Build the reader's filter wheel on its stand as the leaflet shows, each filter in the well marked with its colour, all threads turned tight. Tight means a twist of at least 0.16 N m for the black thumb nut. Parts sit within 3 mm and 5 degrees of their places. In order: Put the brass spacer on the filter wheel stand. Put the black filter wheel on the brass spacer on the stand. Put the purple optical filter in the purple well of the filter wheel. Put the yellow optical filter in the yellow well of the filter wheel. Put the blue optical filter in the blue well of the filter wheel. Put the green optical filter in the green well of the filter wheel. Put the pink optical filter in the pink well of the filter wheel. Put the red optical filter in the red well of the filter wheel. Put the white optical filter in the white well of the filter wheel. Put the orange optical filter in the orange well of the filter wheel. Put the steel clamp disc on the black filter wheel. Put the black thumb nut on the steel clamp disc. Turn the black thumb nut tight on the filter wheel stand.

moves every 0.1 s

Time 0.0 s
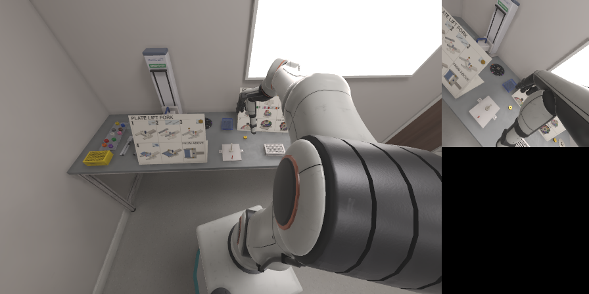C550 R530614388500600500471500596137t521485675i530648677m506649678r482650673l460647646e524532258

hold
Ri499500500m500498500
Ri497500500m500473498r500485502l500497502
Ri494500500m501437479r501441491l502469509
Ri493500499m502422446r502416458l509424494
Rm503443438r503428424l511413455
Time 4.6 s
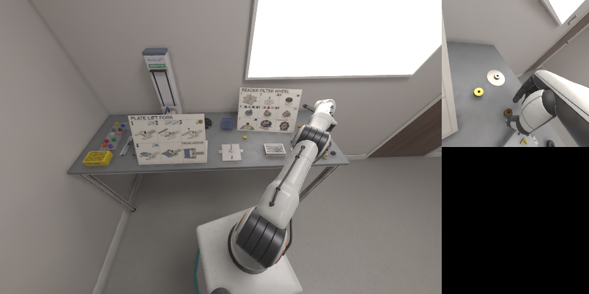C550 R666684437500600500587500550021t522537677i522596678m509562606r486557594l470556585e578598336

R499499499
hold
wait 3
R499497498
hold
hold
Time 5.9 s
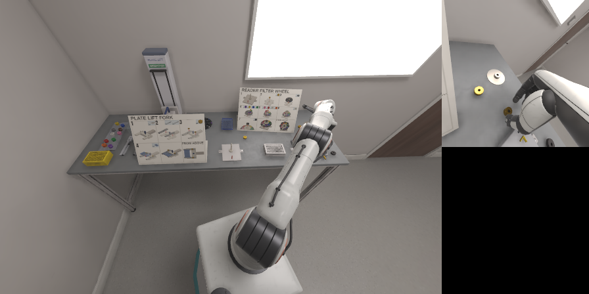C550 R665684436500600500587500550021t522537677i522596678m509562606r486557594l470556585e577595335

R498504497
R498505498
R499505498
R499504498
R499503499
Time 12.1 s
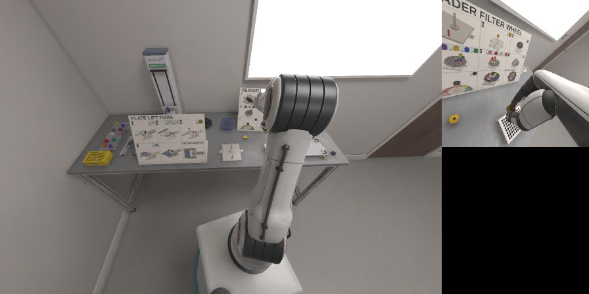C550 R570655415501600501583499555008t523545677i523584678m509564589r485561579l469559572e532539303

R450493488499499501500
R449495488
R449496488499499501500
R449498488
R449501488499498501500
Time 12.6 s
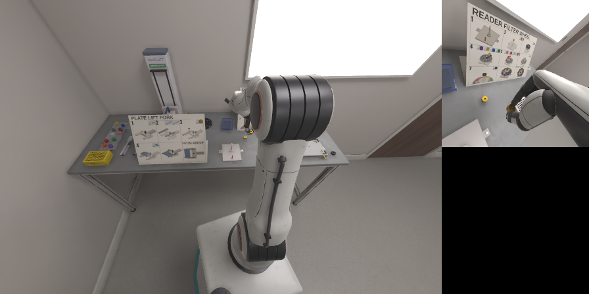C550 R543653408501600501583498556008t523545677i523584678m509564589r485561579l469559572e524536296

R449505488
R452508489
R458512491499499501500
R466516493
R477518495
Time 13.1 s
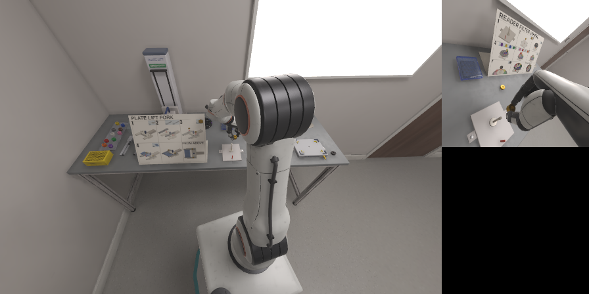C550 R520660404502600501582498558008t523545677i523584678m509564589r485561579l469559572e518537297

R486518497
R494515498
R499511499
R501505499
R501500499500499501500
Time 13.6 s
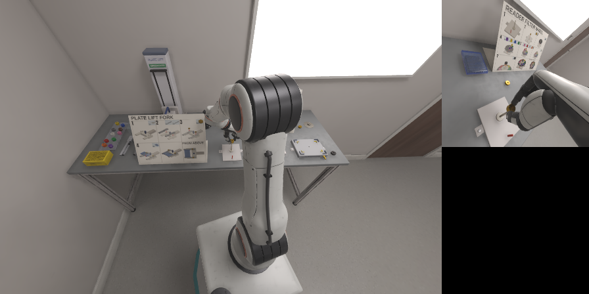C550 R517666403501600500581499558008t523545677i523584678m509564589r485561579l469559572e516539300

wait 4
R501500500
hold
hold
R501499499
hold
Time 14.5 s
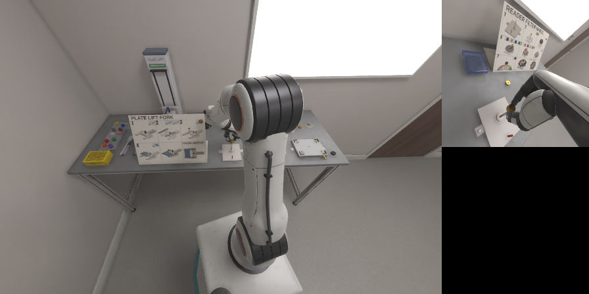C550 R518666403500600500581500559008t523545677i523584678m509564589r485561579l469559572e516538300

hold
R501500498
R501500496
R500501495
R500502496
R500504498
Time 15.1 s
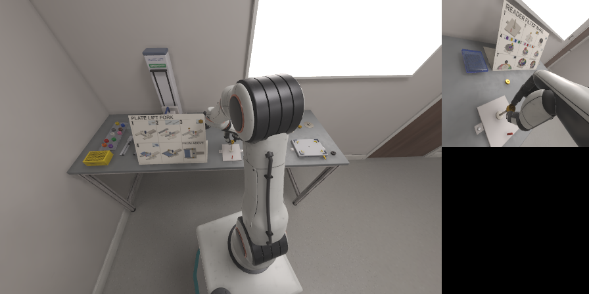C550 R518667402500600500581500559008t523545677i523584678m509564589r485561579l469559572e516538300

R500505499
R501505499
R501505499t501516495
R501504499
R501505499
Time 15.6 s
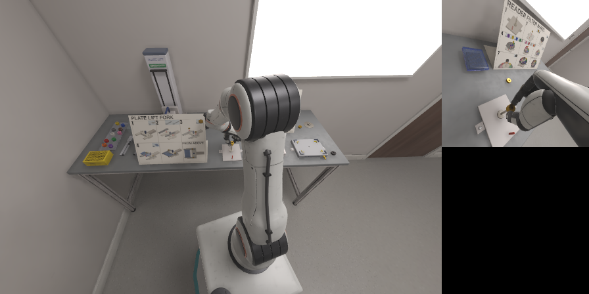C550 R518670402500600500581500559008t523545677i523584678m509564589r485561579l469559572e516539301

R501505499
R501505499
R501505499
R501505499
R501504499
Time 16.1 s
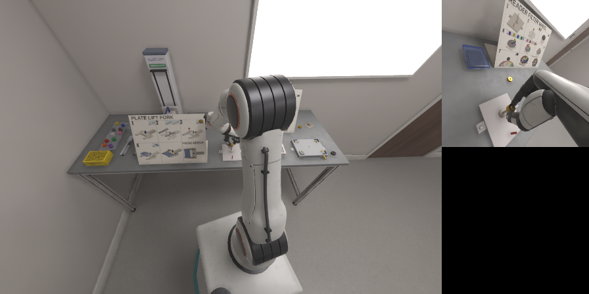C550 R518673401500600500581500559008t523545676i523584678m509564589r485561579l469559572e515540303

R501504499
R501505499
R501505499
R501505499
R501505499
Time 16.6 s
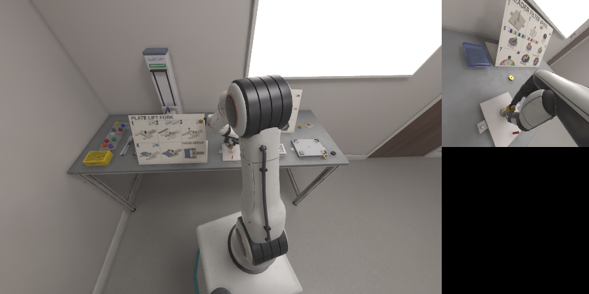C550 R518676401500600500581500559008t523545676i523584678m509564589r485561579l469559572e515541305

R501505499
R501505499
R501505500
R501505500
R501504499
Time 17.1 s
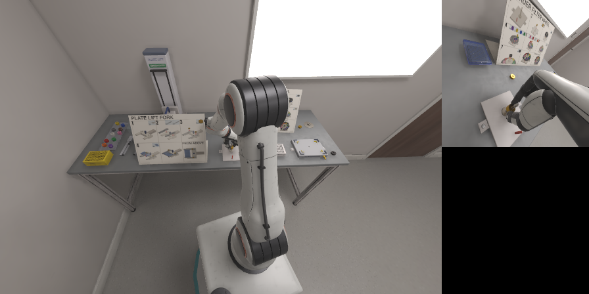C550 R518680402500600500581500559008t523545676i523584678m509564589r485561579l469559572e514542307

R501504499
R501504499
R501505499
R501505499
R501505499
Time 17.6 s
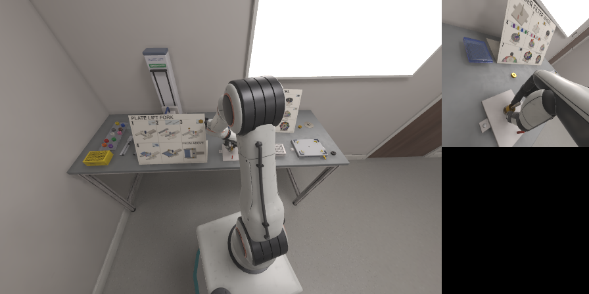C550 R518683401500600500581500559008t523545676i523584678m509564589r485561579l469559572e514543309

R501505499
R501505500
R501504500
R501503499
R501499499
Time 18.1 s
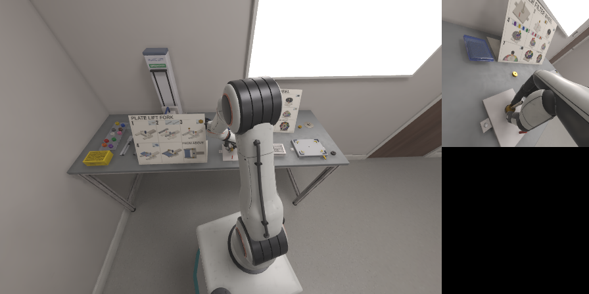C550 R518685402500600500581500559008t523545676i523583678m509564589r485561579l469559572e513544311

hold
hold
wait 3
Rt501512497i501489497
R501498499t500504499i500496499
Rt500499500i500501500
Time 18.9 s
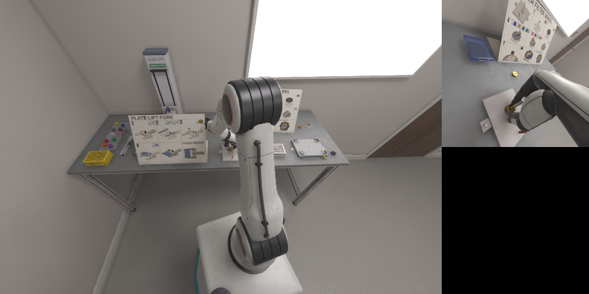C550 R518684401500600500581500559009t523544677i523584679m509564589r485561579l469559572e513544310

R501497499t500499500i500501500
R501494499t500498500i500502500
R500490500t500498500i500502500
R499484501t500494500i499507500m500499503r500499502l500499502
R498478503500498500500t500494500i499510500
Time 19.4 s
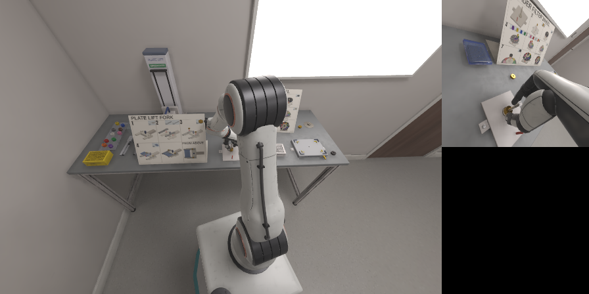C550 R517679402500600501581500559016t522539677i522589678m509563590r485560580l468559573e514542308

R494473508500494500500t499497500m500498510r500497508l501497507
R488470516500491500500m500499506r500498505l501498504
R482470524500487500500m500497507r500498509l501498508
R480474528499484500500m500498505r500499507l501499506
R478479531500482500500m500499505l501499506
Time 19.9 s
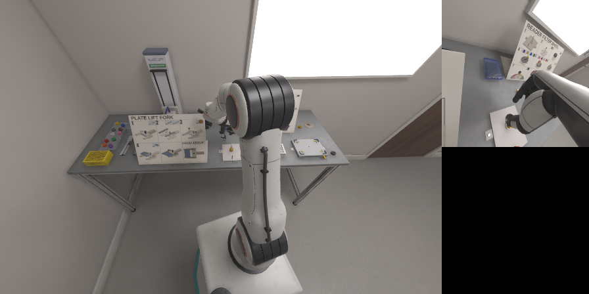C550 R509664414501600500565500576019t521537677i522596679m509559600r486557592l469556583e515540304

R478483531500482501500r500500503
R478486531500482501500m499501502
R478488532501482501500m499501502
R478492531501482501500
R478494531501483501500m500501502
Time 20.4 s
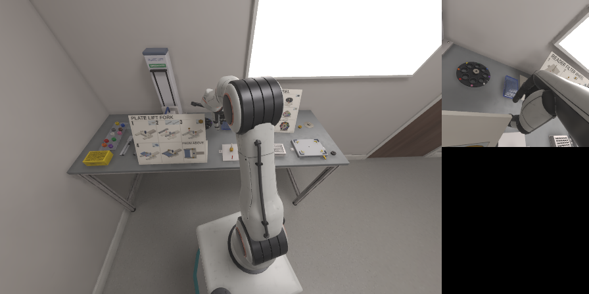C550 R498659430501600499539501592020t521537677i522596679m509560603r486557593l470555585e514544310

R477495531501482501500m500501502
R478497531501482501500m500501502
R478500531501482502500
R478502531501482502500
R478504530501483501500
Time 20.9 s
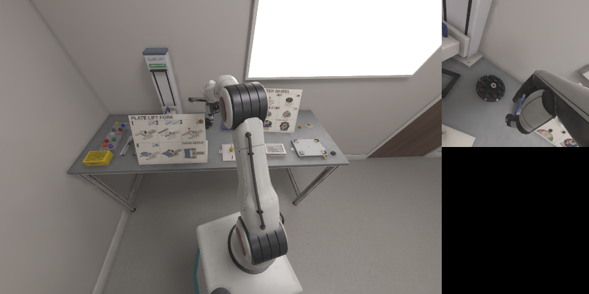C550 R484658449501600499502501600020t521537677i522596679m509561605r486557593l470555585e512552322

R479506529502484501500
R479509529502484502500
R480512530501484502500
R479517530501483502500
R479521529501483502500
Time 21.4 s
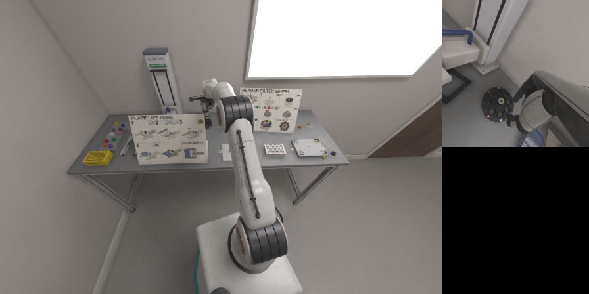C550 R472665466501600499470501595020t521537677i522596679m509561605r486557593l470555585e509569338

R481525526501485502500
R484529522501488502500
R490528514501493502500
R495524507501496502500
R499516503
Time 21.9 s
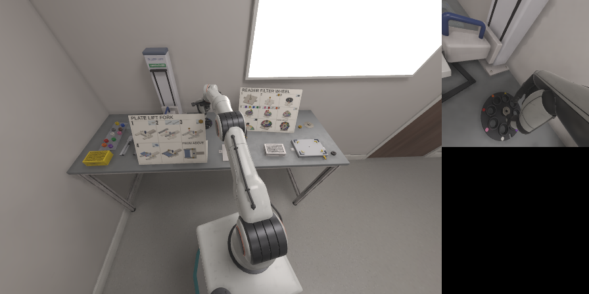C550 R466679474501600499454501589020t521538677i522596679m509561605r486557593l470555585e507591349

R501512500
R501506500
hold
hold
hold
R500500498t500502500i500496499
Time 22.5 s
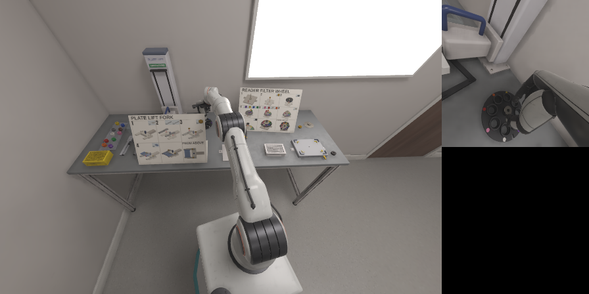C550 R466681475500600500455500589020t521538677i522596679m509561605r486557593l470555585e507592349

R500502496501500500500t500506499i500493498m500501498r500500498l501500498
R500503496t500502499i500497499m500501500r500500501l501500500
R500503497t500505499i500495499m500500498r500500499l501500499
R501505498t500507499i500493499m500500495r500500496l501501497
R501505498t501510498i501490498m500500495r500500496
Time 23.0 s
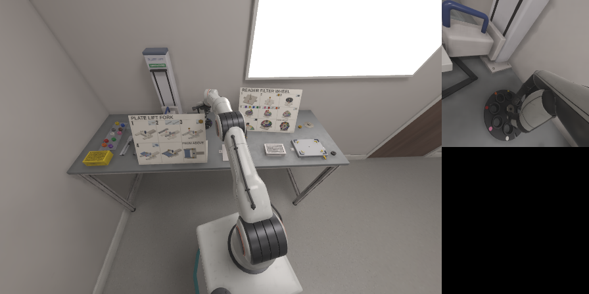C550 R466684474500600500455500589008t522545675i522587677m509562601r486557591l470556582e507591349

R501505499t500496501i499504501m500500499r500500499l500500499
R500505499m500500503r500500503l500500503
R500499499t499491502i498509502l500500503
Ri499503501m500500503r500500503l500500503
Rt500499500m500500503
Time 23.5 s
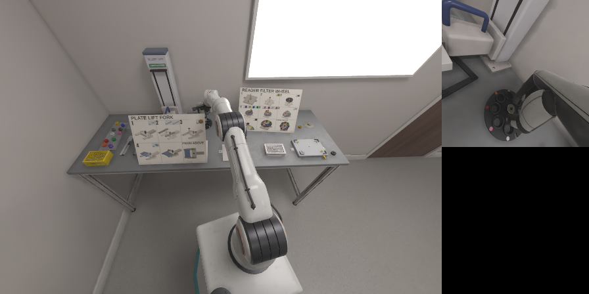C550 R466684474500600500455500589018t521538677i521594678m509562603r486557593l470556584e507591349

hold
hold
hold
R501495499t500499500i500500499
R501491499t500498500i500502499
R501490499i500502500
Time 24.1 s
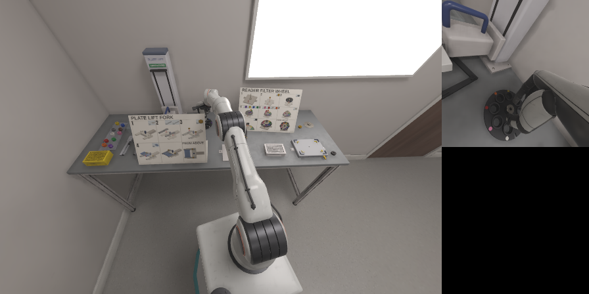C550 R466683474500600501455499589018t521539677i521594678m509562605r486557594l469556585e507590349

R500493499
hold
hold
hold
R501500499t500502500i500497500
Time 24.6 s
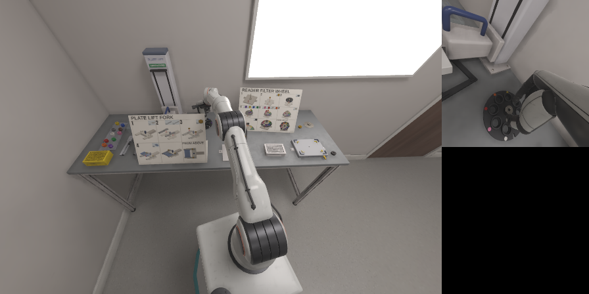C550 R466681474500600500455500589020t521538677i521596678m509562605r486557594l469556585e507590348

R501502499t501506499i501493499m500500498r500500498l501500498
R501504499499500500500t500502500i500497500m499500500r500499500l501500500
R501505500i499500500r500500501
R501505500i499502500r500500501l500500501
R501505499m500500501
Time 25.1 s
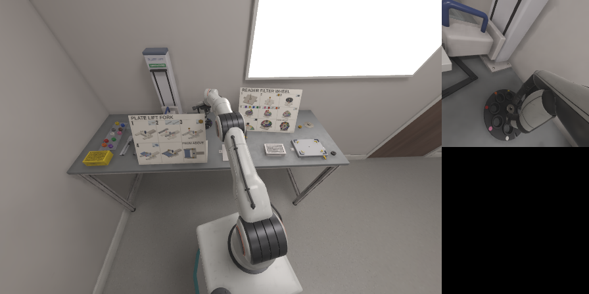C550 R466684474500600499455501589016t521540677i522593678m509562605r486557594l470555585e507592349

R500504499
R500504499
R500504499i500501500
R501503499m499500500
R501502499
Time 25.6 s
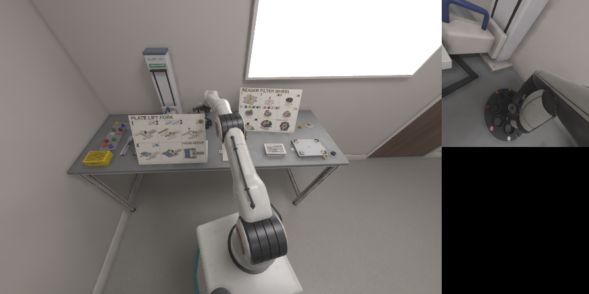C550 R466686474500600500455500589015t521541676i522592678m508562606r486557594l470555585e507593350

R501503499
Ri500502501
R501499499i500503501
Rt500498500i500504501m499500500
Ri499504501
Ri499504501
R500499499t499498501i498505501m499500500
Rt499497501
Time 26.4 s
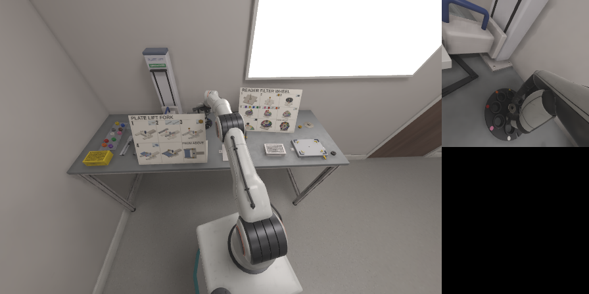C550 R466686474500600500455500589015t521541676i523592678m507562606r486557594l470555585e507593350

Rm498500500
Rt500502500i500498500m499500500
Rt500505500i501496500m501500500
hold
Rt500505500i500495500
R501498499t500499500i499495500
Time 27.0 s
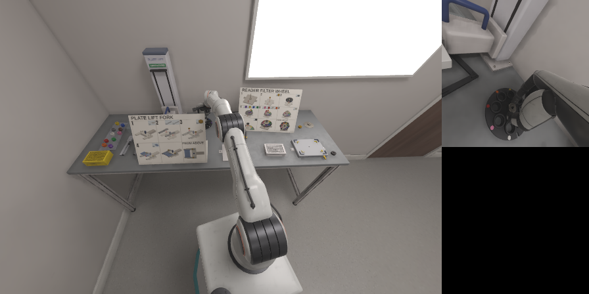C550 R466686474500600499455501589010t521544677i523588679m508562606r486557594l470555585e507593350

Rt500504499i499496499m500500499
Rt501510497i501491497m500500496r500501496l501501497
Rt502518495i502486495m501500495r500500496l501500496
Rt502518495i502485495r500500496l501501496
Rt502519495i502484495m501500495r500500496l501501496
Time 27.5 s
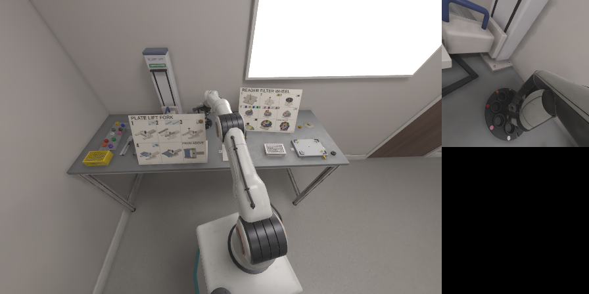C550 R466686474500600499455500589008t521545676i523586678m509562601r486557590l470556581e507593350

Rm500500496r500500496
Rm500500496r500501496l500501497
Rt501518495m500500496r500501496l500500497
hold
Ri502483494m500500496r500501496l500501497
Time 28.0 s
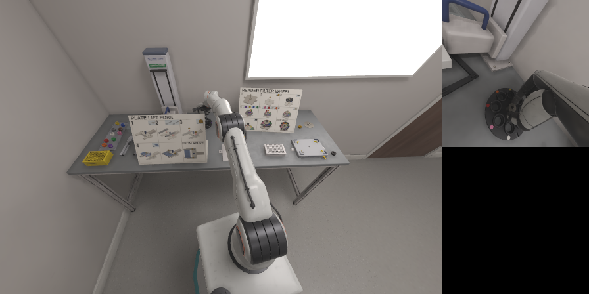C550 R466686474500600500455500589007t521546676i523586678m509562595r486558584l470557576e507593350

R500498498i502482494m500500496r500501496l500501497
Rm500500496l500501497
Rm500501497r499502498l500501498
Rm500502498
hold
hold
